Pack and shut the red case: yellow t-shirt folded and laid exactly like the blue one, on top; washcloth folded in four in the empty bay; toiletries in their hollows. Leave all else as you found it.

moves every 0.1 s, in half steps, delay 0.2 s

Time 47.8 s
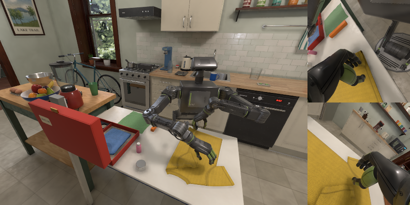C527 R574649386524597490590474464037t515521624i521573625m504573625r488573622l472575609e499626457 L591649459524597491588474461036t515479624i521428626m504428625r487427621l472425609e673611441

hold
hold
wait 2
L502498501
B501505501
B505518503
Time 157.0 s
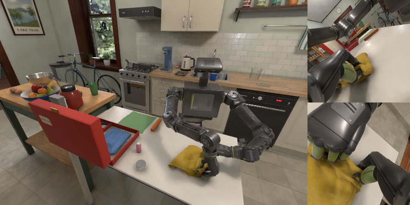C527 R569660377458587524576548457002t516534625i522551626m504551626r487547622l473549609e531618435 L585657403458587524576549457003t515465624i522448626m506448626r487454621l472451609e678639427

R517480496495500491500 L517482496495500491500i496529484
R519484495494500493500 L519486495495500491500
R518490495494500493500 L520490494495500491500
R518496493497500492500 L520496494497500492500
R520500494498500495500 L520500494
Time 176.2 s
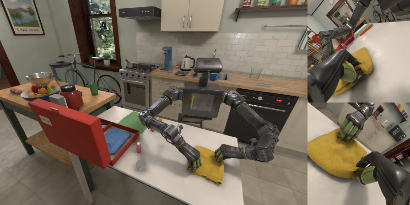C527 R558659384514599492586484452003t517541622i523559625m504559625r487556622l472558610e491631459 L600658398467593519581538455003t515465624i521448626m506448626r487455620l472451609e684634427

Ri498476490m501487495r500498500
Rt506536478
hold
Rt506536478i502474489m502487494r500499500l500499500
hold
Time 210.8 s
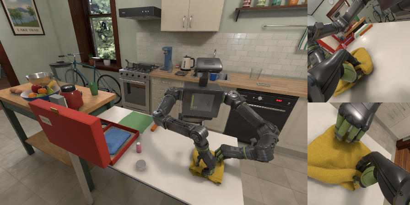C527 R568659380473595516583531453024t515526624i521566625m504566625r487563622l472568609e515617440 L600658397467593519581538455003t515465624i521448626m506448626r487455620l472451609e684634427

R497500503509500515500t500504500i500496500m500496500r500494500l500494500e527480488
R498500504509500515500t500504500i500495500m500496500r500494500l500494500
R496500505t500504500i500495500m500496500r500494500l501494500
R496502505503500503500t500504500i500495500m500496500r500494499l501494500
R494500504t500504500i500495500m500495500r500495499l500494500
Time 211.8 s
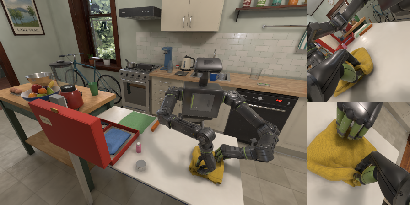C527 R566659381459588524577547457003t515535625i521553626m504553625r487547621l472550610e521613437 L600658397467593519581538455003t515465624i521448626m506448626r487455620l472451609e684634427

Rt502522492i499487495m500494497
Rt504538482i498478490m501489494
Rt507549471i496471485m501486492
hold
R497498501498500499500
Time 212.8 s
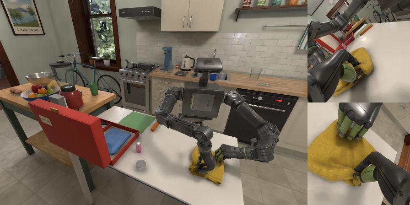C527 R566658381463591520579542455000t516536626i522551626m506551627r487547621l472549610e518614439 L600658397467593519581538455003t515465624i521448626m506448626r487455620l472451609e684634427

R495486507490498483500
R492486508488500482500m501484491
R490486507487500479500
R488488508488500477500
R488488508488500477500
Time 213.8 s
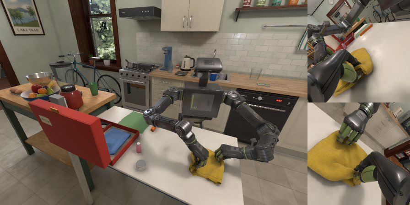C527 R563653383498600501587503451000t516537625i522552626m503550626r487547621l472549610e499623450 L600658398467593519581538455003t515465624i521448626m506448626r487455620l472451609e684634427

hold
hold
R493500506495500491500
R488500508490500483500
R484502511488500482500
R484502511488500482500e473522532
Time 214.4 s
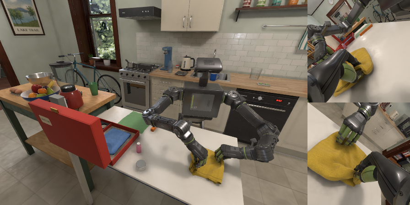C527 R563653383502600499587498451000t516538625i522552626m503550626r487547621l472549610e497624452 L600658397467593519581538455003t515465624i521448626m506448626r487455620l472451609e684634427

R487502510489500480500e473518532
R487502510491500481500e477522532
R488504508490500483500
R490506507490500483500
R490506507490500483500
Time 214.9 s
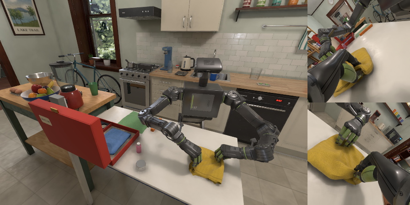C527 R560654385518598490585479452000t516538625i522553626m503549626r487547621l472549610e489631461 L600658398467593519581538455003t515465624i521448626m506448626r487455620l472451609e684635427

R490506507491500485500
R490506507491500485500
R490506507490500483500
R490508507492500483500
R493510506491500485500
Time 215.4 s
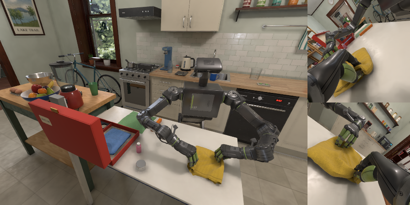C527 R558656386534592481580461455000t516539625i522553626m503548626r487547621l472549610e486637468 L600658398467593519581538455003t515465624i521448626m506448626r487455620l472451609e684635427

R497510503489500484500
R497508503491500485500
R497504503495500491500
hold
hold
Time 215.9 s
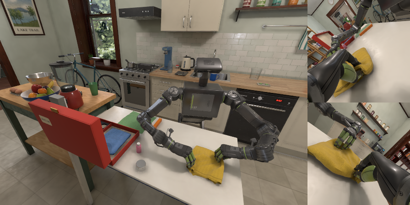C527 R556658387548584473573445459000t516539625i522553627m503548626r487547621l472549610e486645475 L600658398467593519581538455003t515465624i521448626m506448626r487455620l472451609e684635427

R502498501
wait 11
R501498503501500503500t505541476i496474487m502491494r500503501l499502500
R499496502504500506500t501517491i498495497m501506498r500510501l497513502
R499494502505500509500t499487499i499516499m500523500r499524501l499526501
R499496502505500509500t498474500i499522499m499528501r500525501l501526499
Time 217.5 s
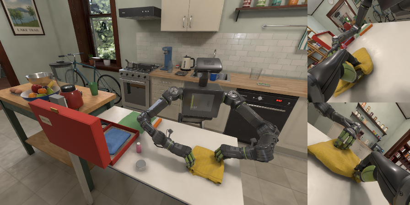C527 R556658387548584473573445459000t516540625i522554627m504549626r487547621l472550610e486645475 L600658398467593519581538455003t515465624i521448626m506448626r487455620l472451609e684635427

R499494502503500508500t499469501i499524498m499522500r501516499
R498494504503500508500t499483500i500513499r501511499l502508498
R500494504505500509500t500495500i500503499m500502499
R500494504505500509500t500501500i500499500
R499494502507500510500l500501500
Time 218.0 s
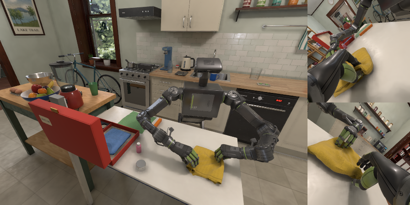C527 R555658387541588476577452457050t515514624i521580625m504578625r487575622l472579609e485642473 L600658398467593519581538455003t515465624i521448626m506448626r487455620l472451609e684635427

R499492502508500512500
R498490504508500512500
R498492504507500514500
R498492504507500514500
R500488504507500514500
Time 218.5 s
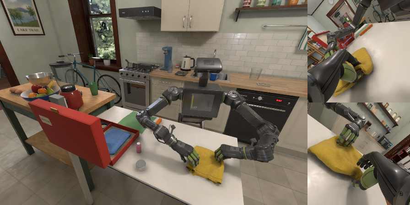C527 R554657388532593482581463454048t515515624i521579625m504578625r487579622l472581609e485637470 L600658397467593519581538455003t515465624i521448626m506448626r487455620l472451609e684634427

R501484503506500511500
R503478499506500511500e504472482
R504476500506500511500
R504474500505500509500
R504476500505500509500
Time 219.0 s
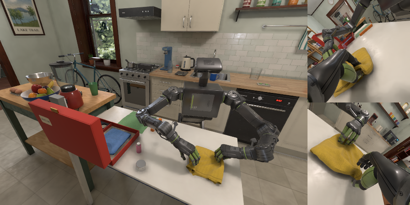C527 R554654388521597488585476452048t515515624i521579625m504578625r487579622l472581609e486631465 L600658398467593519581538455003t515465624i521448626m506448626r487455620l472451609e684634427

R504476500506500511500
R504476500506500511500
R504478500505500509500
R504486502502500505500
hold
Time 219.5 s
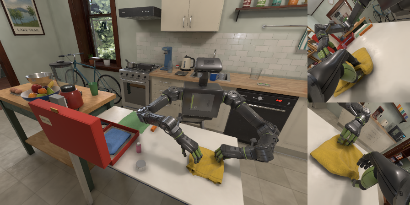C527 R554647388511599493586487451048t515515624i521579625m504578625r487579622l472581609e488625460 L600658397467593519581538455003t515465624i521448626m506448626r487455620l472451609e684634427

R499496502
hold
R499498502502500501500
R493508506505500509500
R487516510508500517500
R484518512511500520500
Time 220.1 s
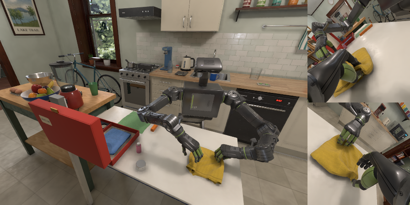C527 R554646388509599495587490451048t515515624i521579625m504578625r487579622l472581609e489623459 L600658398467593519581538455003t515465624i521448626m506448626r487455620l472451609e684634427

R484518511512500518500
R490520507506500511500
R497526503
R499528502
R501526503
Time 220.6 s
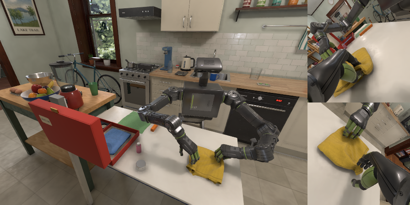C527 R550651390494600503587507451048t515515624i521579625m504578625r487579622l472581609e490621457 L600658397467593519581538455003t515465624i521448626m506448626r487455620l472451609e684634427

R501518503
R501512503
R500508500
R500508500
R501508503
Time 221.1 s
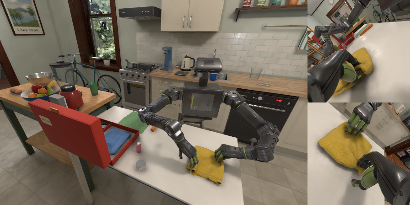C527 R550657390494600503587507451048t515515624i521579625m504578625r487579622l472581609e490624458 L600658398467593519581538455003t515465624i521448626m506448626r487455620l472451609e684634427

R501508503
R499506502
R499500502
R500488504
R500476509i501499501m500500501
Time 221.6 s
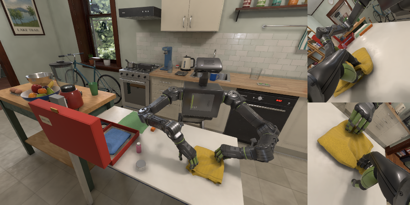C527 R550660390494600503587507451048t515515624i521579625m504578625r487579622l472581609e490625459 L600658398467593519581538455003t515465624i521448626m506448626r487455620l472451609e684634427

R501468512
R501466512
R502468510
R503470512i499501499m500500499
R510480528e491486505
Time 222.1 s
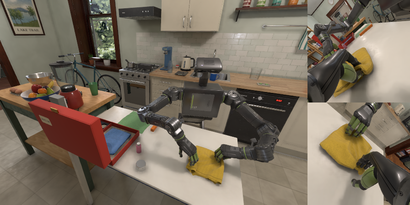C527 R550654392494600503587507451048t515515624i522578626m504578626r487579622l472581609e489623459 L600658398467593519581538455003t515465624i521448626m506448626r487455620l472451609e684634427

R515492546
R518498554
R517502551
R512510532
R505522513
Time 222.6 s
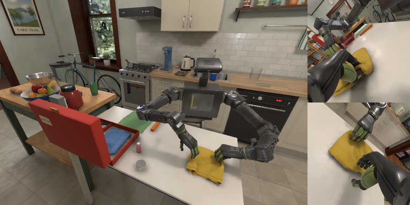C527 R553650400494600503587507451048t515515624i521579625m504578625r487579622l472581609e486621462 L600658398467593519581538455003t515465624i521448626m506448626r487455620l472451609e684634427

R503528503
R501526503
R501518503
R499512502
R500510500
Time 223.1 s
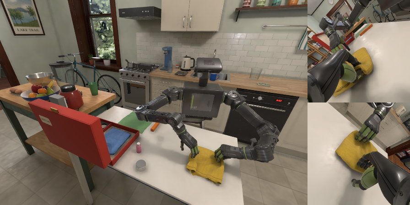C527 R555656404494600503587507451048t515515624i521579625m504578625r487579622l472581609e484624464 L600658397467593519581538455003t515465624i521448626m506448626r487455620l472451609e684634427

R500510500
R502508501
R501508503
hold
R499498502
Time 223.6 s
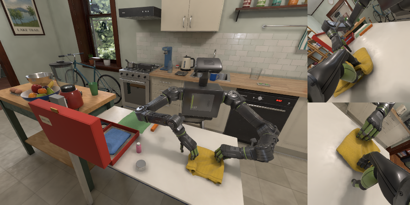C527 R555659404494600503587507451048t515515624i521579625m504578625r487579622l472581609e484626465 L600658398467593519581538455003t515465624i521448626m506448626r487455620l472451609e684634427

R501482498
R501468494
R501460494
R501460494
R502460495
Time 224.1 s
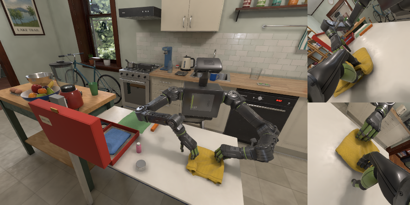C527 R555657404494600503587507451048t515515624i521579625m504578625r487579622l472581609e485625464 L600658398467593519581538455003t515465624i521448626m506448626r487455620l472451609e684634427

R502462495
R502476496502500501500
R500490500
hold
hold
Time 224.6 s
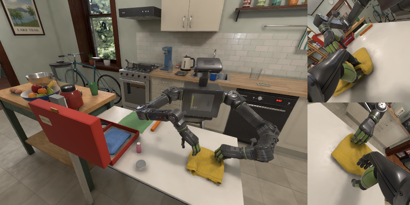C527 R555648402494600503587507451048t515515624i521579625m504578625r487579622l472581609e486621461 L600658398467593519581538455003t515465624i521448626m506448626r487455620l472451609e684634427

R520494480t500498500i500502500m500502500r500502500l500502500
R538490458501500503500
R548488449e551484448
R547488448501500503500e551480453
R544488449500500504500
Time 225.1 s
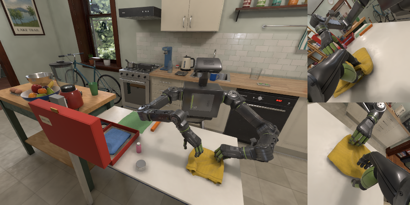C527 R559647397493600504587508451051t515514624i521580625m504580625r487580622l472582609e491620456 L600658398467593519581538455003t515465624i521448626m506448626r487455620l472451609e684634427

R543488451
R545488452501500503500
R545490452501500503500
R546498459500500504500
R548508466500500504500
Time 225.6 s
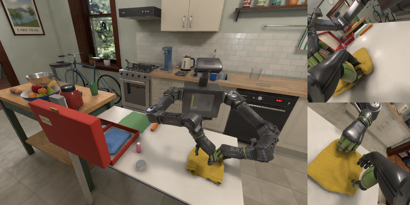C527 R571644383490599506587512451052t515513624i521580625m504580625r487581622l472583609e506615444 L600658398467593519581538455003t515465624i521448626m506448626r487455620l472451609e684634427

R548512471502500505500
R549512473502500505500
R549512473502500505500
R544510474500500504500
R526506485
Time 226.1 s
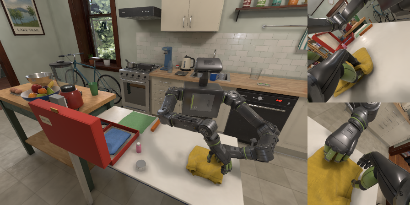C527 R584646374485599509586517452052t515513624i521580625m504580625r487581622l472583609e524612436 L600658397467593519581538455003t515465624i521448626m506448626r487455620l472451609e684634427

R508500497500500500500
hold
hold
hold
hold
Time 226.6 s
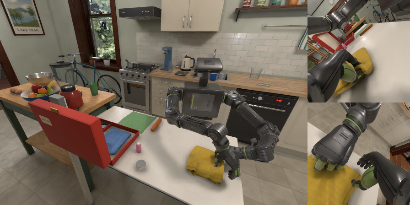C527 R590648370483598510586519452052t515513624i521580625m504580625r487581622l472583609e534610434 L600658397467593519581538455003t515465624i521448626m506448626r487455620l472451609e684634427

R499508502t500501500i500499500m500499500r500499500l500499500
R499520502
R501524503
R501522503
R500522504
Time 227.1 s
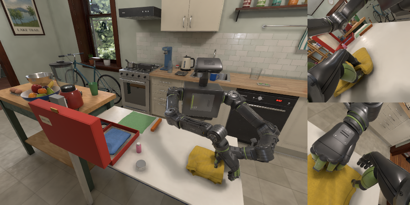C527 R590651370483598510586519452050t515514624i521580625m504579625r487580622l472582609e534612434 L600658397467593519581538455003t515465624i521448626m506448626r487455620l472451609e684634427

R498522504
R499522502
R499522502
R501516503e500502500
R499508502
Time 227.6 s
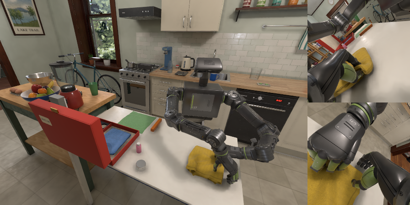C527 R591658370483598510586519452050t515514624i521580625m504579625r487580622l472582609e533616435 L600658397467593519581538455003t515465624i521448626m506448626r487455620l472451609e684634427

R497502501
R497504503
R499504502
R499504502
R499504502
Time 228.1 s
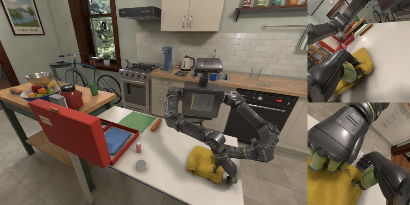C527 R591660370483598510586519452050t515514624i521580625m504579625r487580622l472582609e533616435 L600658397467593519581538455003t515465624i521448626m506448626r487455620l472451609e684635427

R498504504
hold
R497502503
Ri501500501
hold
Rt500505500i500495500m500496500r500495500l500494500
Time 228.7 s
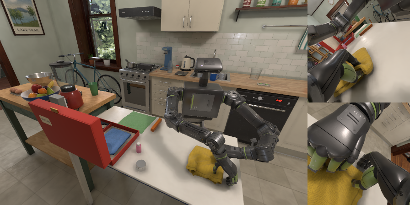C527 R591661370484598509586519452050t515514624i521579625m504579625r487580622l472582609e533617435 L600658397467593519581538455003t515465624i521448626m506448626r487455620l472451609e684635427

Ri500495500
R494504504i500495500m500496500r500495500l500494500
R491502505501500503500t500504500i500495500m500496500r500495500l500494500
R490502507502500505500i500495500m500496500r500495500l500494500
R491502505504500506500t500503500i500495500m500496500r500495500l500495500
R493502506503500508500t500503500i500495500m500496500r500495500l500495500
